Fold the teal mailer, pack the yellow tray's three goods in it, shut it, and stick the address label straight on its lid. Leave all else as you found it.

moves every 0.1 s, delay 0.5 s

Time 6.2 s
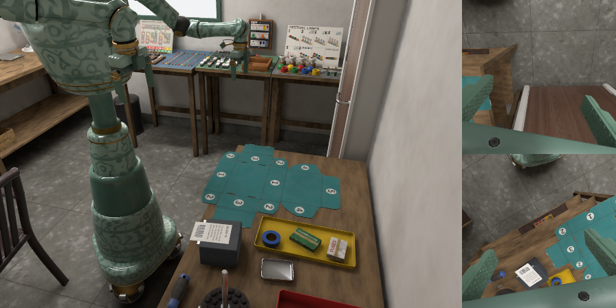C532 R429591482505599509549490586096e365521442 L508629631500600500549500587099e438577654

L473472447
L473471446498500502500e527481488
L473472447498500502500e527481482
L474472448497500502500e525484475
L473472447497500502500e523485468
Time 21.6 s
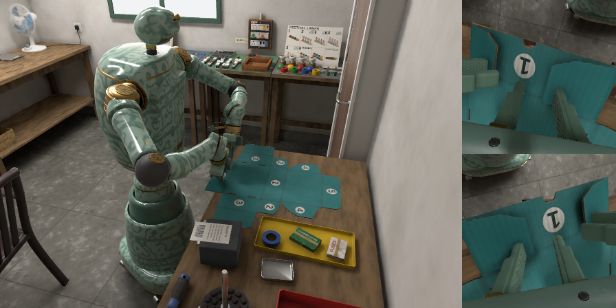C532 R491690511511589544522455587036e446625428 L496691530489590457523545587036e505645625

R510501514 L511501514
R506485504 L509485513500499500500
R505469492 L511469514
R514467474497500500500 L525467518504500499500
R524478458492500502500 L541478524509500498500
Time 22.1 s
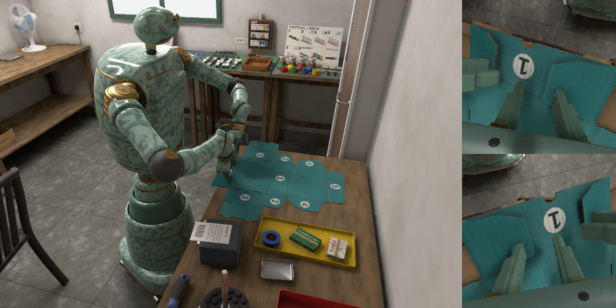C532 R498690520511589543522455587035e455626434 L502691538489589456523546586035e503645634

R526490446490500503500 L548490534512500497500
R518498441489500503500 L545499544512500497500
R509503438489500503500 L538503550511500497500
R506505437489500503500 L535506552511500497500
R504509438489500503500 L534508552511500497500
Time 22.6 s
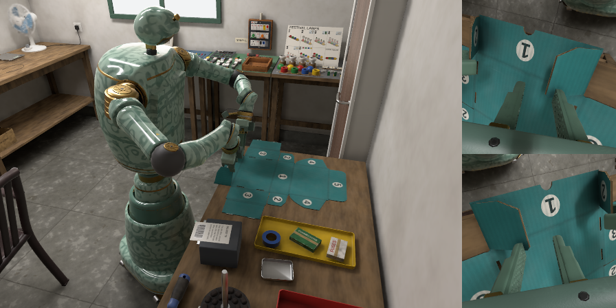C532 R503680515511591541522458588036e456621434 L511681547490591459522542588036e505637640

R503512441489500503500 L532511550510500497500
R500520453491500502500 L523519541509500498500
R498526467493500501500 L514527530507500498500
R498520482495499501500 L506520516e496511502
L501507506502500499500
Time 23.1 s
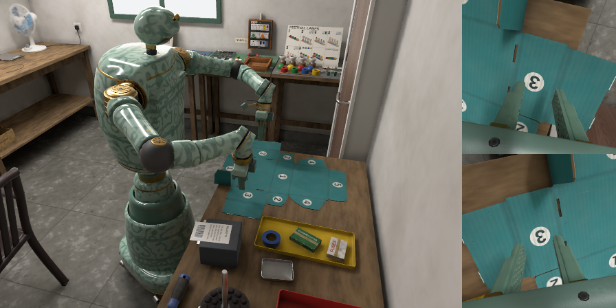C532 R511680483506597523524476594036e451614429 L533681571494597478524523594036e505627647

L499500501
hold
hold
hold
R499500501
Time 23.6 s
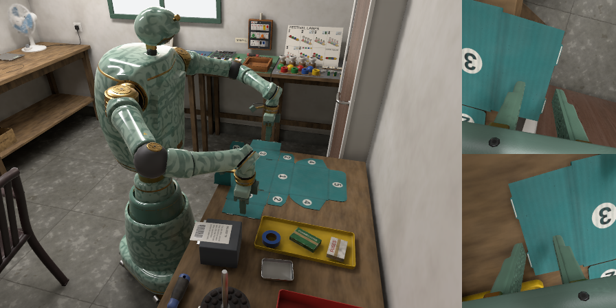C532 R511690464503599511524489597036e447616427 L542690587497599489525511596036e502629651

R499500502
hold
hold
hold
R500508497500501500500 L501509498
R501516495 L502517496500501500500
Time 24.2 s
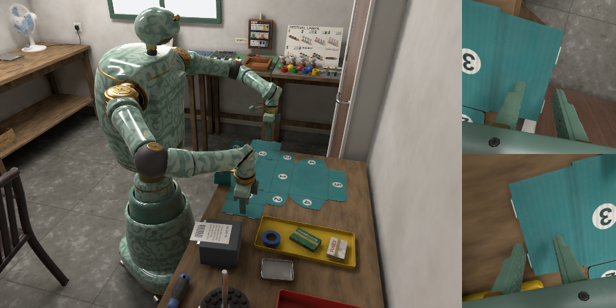C532 R511690464503599510524490597036e447616427 L542690587498599490525510596036e502629651

R501516496 L502516497
R500509499 L501510498
R500504504 L499504497
R501503506 L498501494
R501502507 L498500494
R501500507502500500500 L499498497
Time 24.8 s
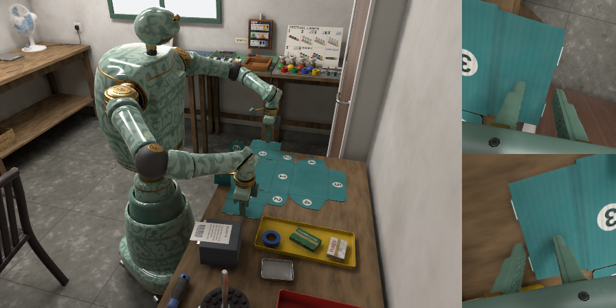C532 R511693464503599510525490596036e448618427 L543694586497599490525510596036e502631650

R500495506503500500500 L499492499498500500500
R501488506505500499500 L499486497497500501500
R501479508508500498500e494490495 L498479493493500502500
R502476511511500497500 L497476490490500503500
R503478512509500497500 L497478489491500502500
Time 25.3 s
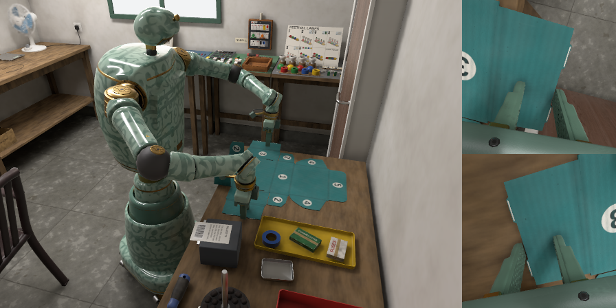C532 R512695464503600509525491596037e449619428 L542696584498600490526510596036e503632648

R503482512506500499500 L496481488494500501500
R504483515499500501500 L495484485501500500500
R505485518493500502500 L495486482507500499500
R505487521491500502500 L494488479508500498500
R506489523494500501500 L493489477506500498500
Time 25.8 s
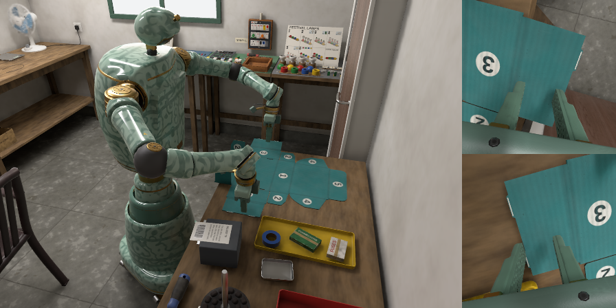C532 R513688467505598518525481595036e447616426 L542689582495598482525518595036e502630650

R506493525 L493492476
R505495521 L494495479500500500500
R501494504501500500500 L499494496
R498492487 L505492513
R504493478 L514493517
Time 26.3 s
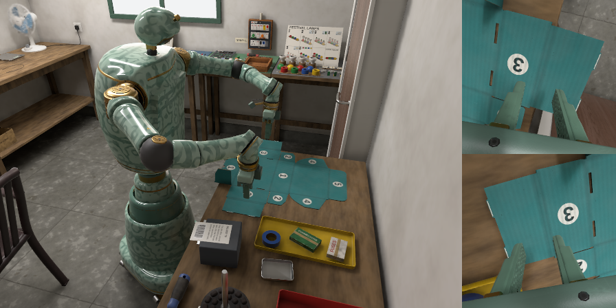C532 R515680475504599515525485596036e452612429 L540681574496599485525515596036e507626645

R516496479 L524497510
R534501488499500500500 L536501494501500500500
R546506498498499500500 L542506479502500500500
R546515504497499500500 L538515473502500499500
R538525506498500500500 L529525476
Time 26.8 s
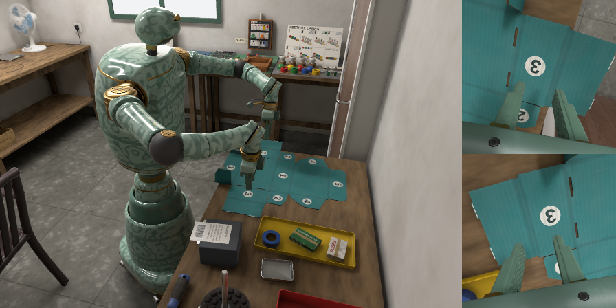C532 R516676480503599513525486596036e456610431 L539677569497599487525513596036e509624641

R524534506 L517535483501500498500
R511538506 L508538490
R503526503499500499500 L501526495
hold
R500500501
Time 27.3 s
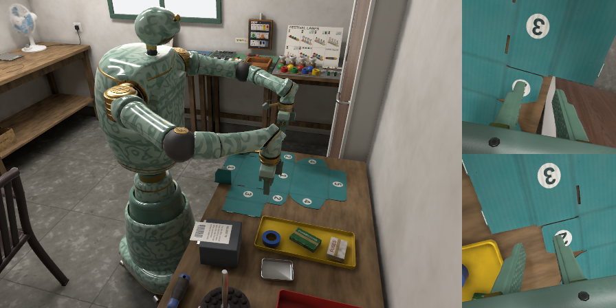C532 R534678475502599512524488596036e466612441 L556679564496599489525512596036e513624627

hold
L500500500
R499502503500501500500 L502501503500501500500
R498504505499502499500 L502503506500502500500
R498507505 L501506505
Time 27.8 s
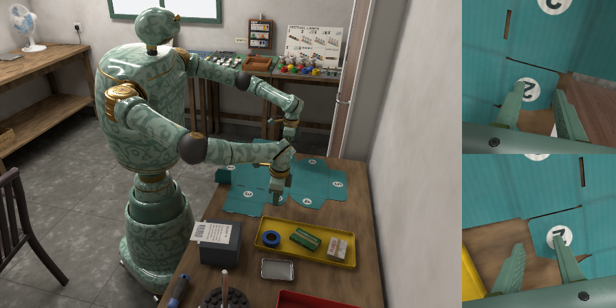C532 R540692477502599511525489596036e472621449 L561693559497599490525510596036e513631617

R499509504 L500509500
R501506505 L499506495
R501502506 L498502493
R501502506 L498501493
R501500505 L499500496
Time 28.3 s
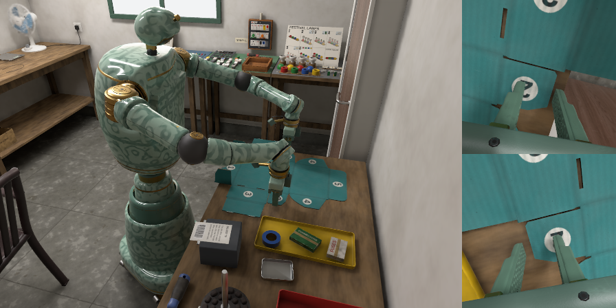C532 R540693479503599510526490596036e472621449 L562694560497599490527510596036e512631617

R501495504502500500500 L499495497498500501500
R501488505504500499500 L499488496496500501500
R501480507508500498500 L498480493493500502500
R502477510511500497500 L496476491490501503500
R503478514510500497500e497492494 L495478487490501503500
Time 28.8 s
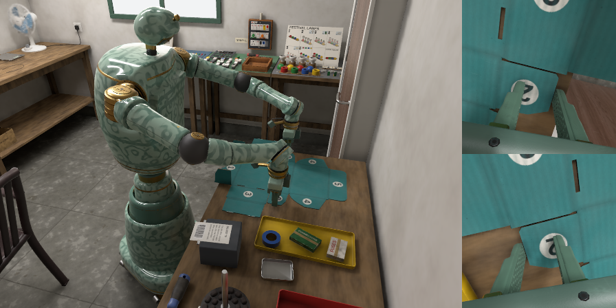C532 R540695480504600509527491596036e473622451 L561696559498600491527510596036e512632615

R504482517507499498500 L495482484493500502500
R505484521503499500500 L494484480497500501500
R506486524500500501500 L492486477500500500500
R507490528500500500500 L491490473
R507495530 L491495472
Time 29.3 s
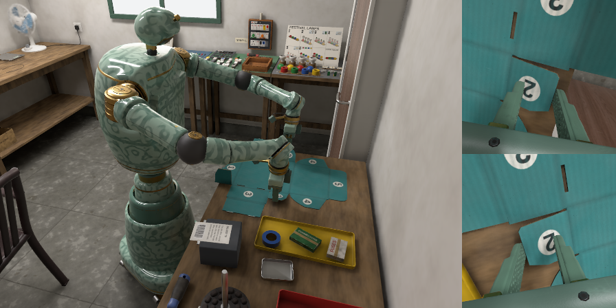C532 R541689482505599516526483595037e471620448 L561689558495599484526517595037e513630618

R508501530504500499500 L491500471496501502500
R507506529507500499500 L491505472494501503500
R507511526509499498500 L491510474492500503500
R506515524510499498500 L492515476491500503500
R505520520510500498500 L493520480491500504500
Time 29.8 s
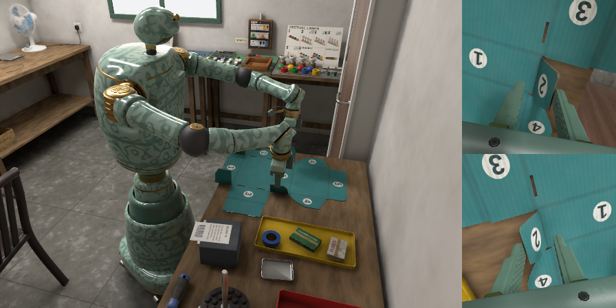C532 R543679490506598518526481595036e474615451 L559679549495598480526520594036e514625614

R505518519510500497500 L495517481490500503500
R503518513509500497500 L495517487491500502500
R501518509508500498500 L497518492492500502500
R501516504505501498500 L499516496495500501500
R500512502503500499500 L499512499497500501500
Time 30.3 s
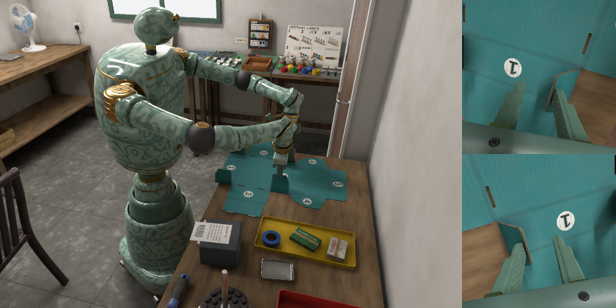C532 R547680504508595529525470592036e477618457 L555681536492595471526530592036e513628608

R499507500 L499506500
L499504500
R499505500500500500500
hold
hold
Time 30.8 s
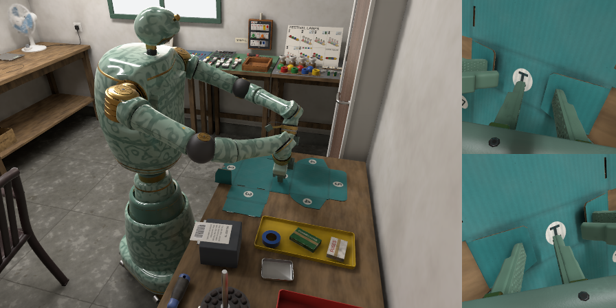C532 R549690511512590542524456587036e476627459 L553690529488590458525544586036e510636605

R499502500 L499501501
R497486496501500501500 L499485506499500500500
R490470491e493481479 L497468513
R472467486497500501500 L484466527503500499500
R453478481492500502500 L469477541508500498500
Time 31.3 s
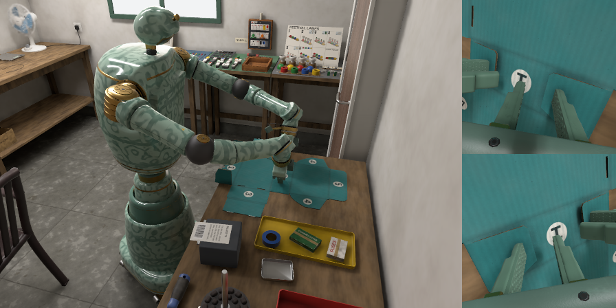C532 R549690511513589543523455586035e476628459 L553691529488589456524545586035e510636605

R448490469490500503500 L471489553511500498500
R452497458489500504500 L481497560512500498500
R459503449489500505500 L492503564512500498500
R465506445488500504500 L498506565512500498500
R468508444489500504500 L501509565512500498500
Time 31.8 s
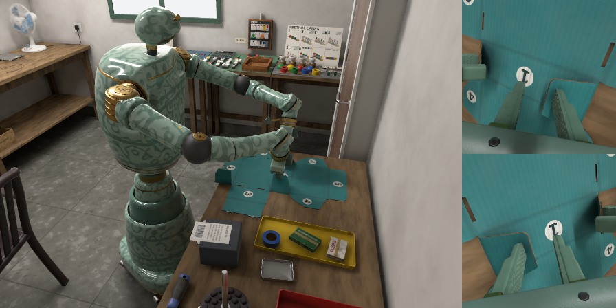C532 R544681507512590542523456587036e473622451 L551682535489590457525544586036e511634615

R470511447489499504500 L503512561511501498500
R476520456491499504500 L504520550509501498500
R484526467493500503500 L504526536508500498500
R492519482496500502500 L503519519
R498507494 L501507506
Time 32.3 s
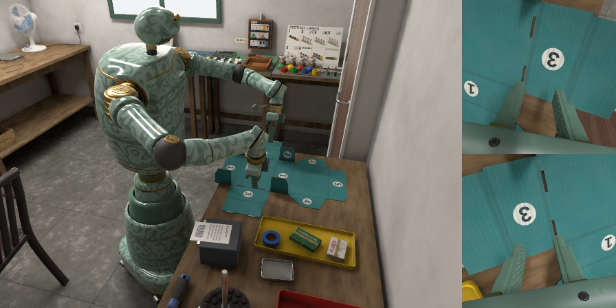C532 R521680485508597524526475593036e457615433 L542681565494597475526525593036e508629640

R499501499499500500500 L499500501
hold
hold
R501507500 L500507500495500501500
R502514500 L500514499490499503500
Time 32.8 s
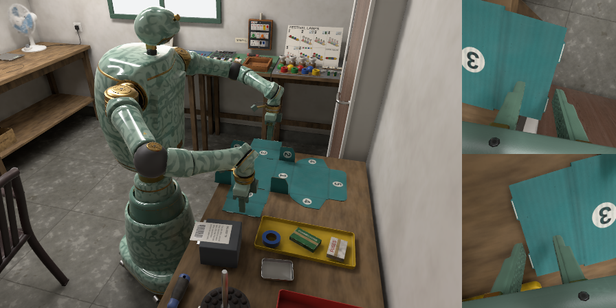C532 R511690465503599511526489596036e447616427 L544690587497599490527511596036e502630651

R501515500 L500516500490499503500
R501510500 L500511499493500502500
R500504503500499500500 L498506495
R501502506 L497501492
R501502507 L498500494
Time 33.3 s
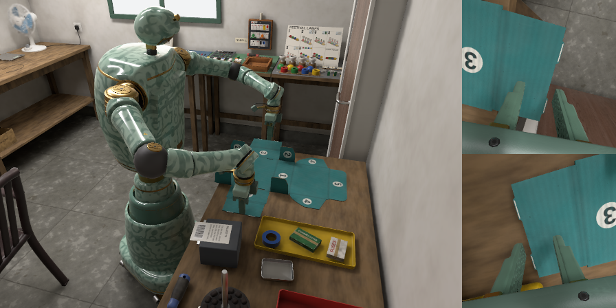C532 R511691465503599510526489596036e447617427 L544691588497599487527513595036e502630651

R501500507501500500500 L499498498
R501495506502500500500 L500493500
R501487506504500499500 L499487498
R501479507508500498500 L498480494
R502477509510500497500 L497478491499500500500
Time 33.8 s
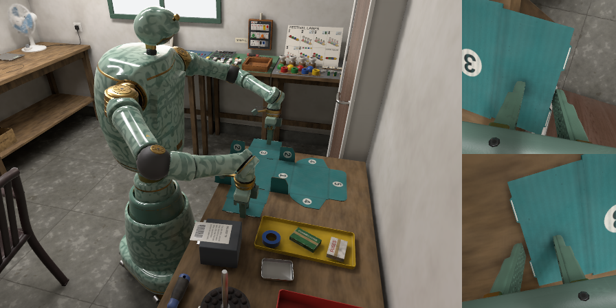C532 R512695465503600509526491596037e449619428 L544696586493597477526524594036e500634652

R502484508508500498500 L497485492
hold
hold
hold
R503492509503500499500 L498493492
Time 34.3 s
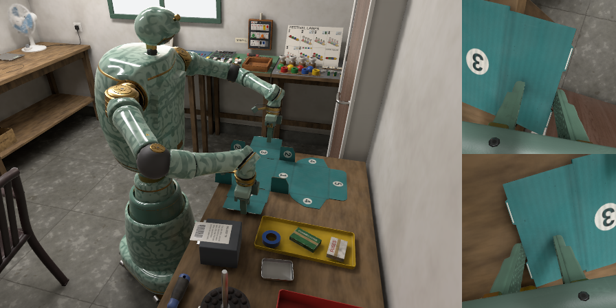C532 R512691467503599513526486596037e448618427 L544692586494597478526523594037e500632652

R505486516504500498500 L496486487500500500500
R507483521500499500500 L495483483504500499500
R506485522494499502500 L494485481508500498500
R507487524493500502500e524486514 L494487477507500498500
R507490525495501501500 L493490475505500499500
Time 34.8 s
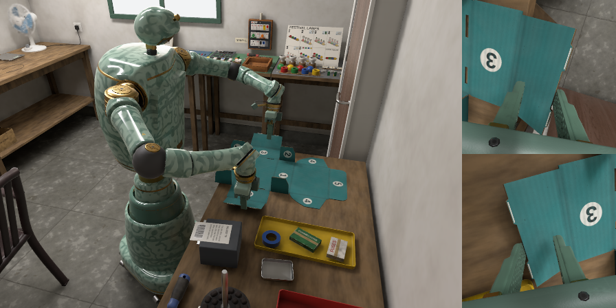C532 R512687468505598519526481595037e446617426 L543688584494597478526523594037e501630652

R506492526498500500500 L492493474
R505495522501500499500 L493495478499500500500
R501494506 L498494495
R498491488501498500500 L502491511499502500500
R502488479500490499500 L501488510499510499500
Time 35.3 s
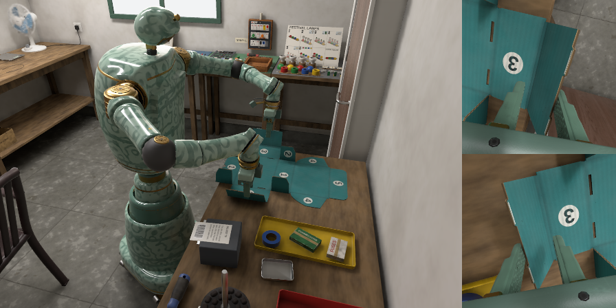C532 R515680477503599514525486596036e454612430 L541681576496599486526515596036e506626646

R509488479500480498500 L496488497499520497500
R519491487499471497500 L491490478499529496500
R526494496499465496500 L486493463499535495500
R528496503499463496500 L484498457498537495500
R527497507498462495500 L484502456498537495500
